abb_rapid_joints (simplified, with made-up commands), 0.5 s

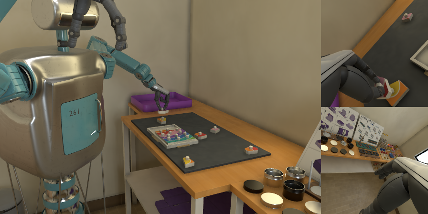R joints 123 53 -55 93 83 -115 36, 467 -322 474, 0 0 -100, 100 0 0, 96, tips 15 -12 123, 21 106 124, 4 106 125. L joints 78 138 -99 134 50 -38 59, 213 567 94, -1 1 -100, -77 -64 0, 2, tips 16 -34 124, 16 -58 125, 6 -45 66. Torso joints 270. Base. Camera 810 -779 496, -40 88 -26, 91 41 0
T_ROB_R: MoveAbsJ [123.1,52.5,-55.1,93.0,82.8,-114.8,36.5], v10, fine, tool0;
T_ROB_R: g_MoveTo 96.0;
T_ROB_R: Set_thumb [15.0,-12.0,123.1];
T_ROB_R: Set_index [21.2,105.6,124.3];
T_ROB_R: Set_middle [4.0,106.3,125.3];
T_ROB_L: MoveAbsJ [78.4,138.5,-98.7,134.0,50.1,-37.5,58.9], v10, fine, tool0;
T_ROB_L: g_MoveTo 2.1;
T_ROB_L: Set_thumb [15.5,-34.1,123.6];
T_ROB_L: Set_index [16.0,-57.8,125.2];
T_ROB_L: Set_middle [6.3,-44.5,65.8];
Set_torso [270.0];
Set_base [0.0,0.0,0.0];

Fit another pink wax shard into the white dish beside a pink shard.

T_ROB_R: MoveAbsJ [123.0,52.7,-55.0,93.2,82.9,-114.7,36.6], v10, fine, tool0;
T_ROB_L: MoveAbsJ [53.9,121.0,-78.2,129.1,88.6,-17.6,1.3], v300, fine, tool0;
T_ROB_L: g_MoveTo 0.0;
T_ROB_L: Set_thumb [16.2,-40.3,121.9];
T_ROB_L: Set_index [16.7,-52.6,123.8];
T_ROB_L: Set_middle [6.3,-44.5,62.8];
Set_torso [270.8];
